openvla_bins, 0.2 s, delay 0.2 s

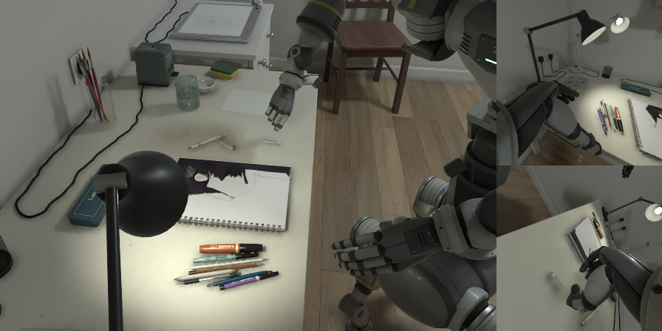R 76 -111 1235, -39 70 59, -11 60 -79, 15, tips 14 20 91, 14 59 91, 5 37 62, -8 34 56, -18 33 50. L 177 111 681, -44 17 88, 83 -29 47, 81, tips 13 10 103, 18 -89 104, 3 -89 105, -11 -90 102, -24 -88 86. Camera 725, 0 -79 -61

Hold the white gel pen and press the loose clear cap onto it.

127 139 135 128 130 129 48 128 128 128 128 128 128 128 128 128 128 128 128 128 128 128 128 128 128 128 128 128 255 128 128 128 128 128 128 128 128 128 128 128 128 128 128 128
